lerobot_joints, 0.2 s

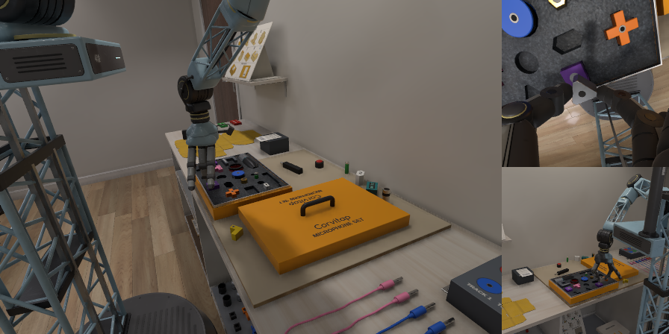R joints 25 81 43 138 58 -54 46, 371 140 871, 0 -2 -100, -27 -96 2, 29, tips 0 -28 176, 30 119 162, 0 24 178, -30 114 166. Torso joints 757. Base. Camera 353 -745 1242, 17 91 -39, 97 -22 -9
{"j1.pos": 24.5, "j2.pos": 81.5, "j3.pos": 43.0, "j4.pos": 138.2, "j5.pos": 57.6, "j6.pos": -54.5, "j7.pos": 46.3, "grip.pos": 19, "thumb_x.pos": 0.0, "thumb_y.pos": -28.3, "thumb_z.pos": 176.2, "index_x.pos": 30.3, "index_y.pos": 118.8, "index_z.pos": 162.3, "middle_x.pos": 0.0, "middle_y.pos": 24.4, "middle_z.pos": 178.2, "ring_x.pos": -30.3, "ring_y.pos": 114.0, "ring_z.pos": 165.8, "t1.pos": 757.3, "forward.pos": 0.0, "left.pos": 0.0, "turn_left.pos": 0.0}

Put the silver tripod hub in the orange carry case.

{"j1.pos": 19.0, "j2.pos": 85.2, "j3.pos": 47.2, "j4.pos": 136.0, "j5.pos": 60.0, "j6.pos": -58.3, "j7.pos": 52.9, "grip.pos": 10, "thumb_x.pos": 0.0, "thumb_y.pos": -24.8, "thumb_z.pos": 175.3, "index_x.pos": 30.3, "index_y.pos": 119.4, "index_z.pos": 161.9, "middle_x.pos": 0.0, "middle_y.pos": 18.6, "middle_z.pos": 176.7, "ring_x.pos": -30.3, "ring_y.pos": 114.8, "ring_z.pos": 165.1, "t1.pos": 757.8, "forward.pos": 0.1, "left.pos": 0.0, "turn_left.pos": 0.0}
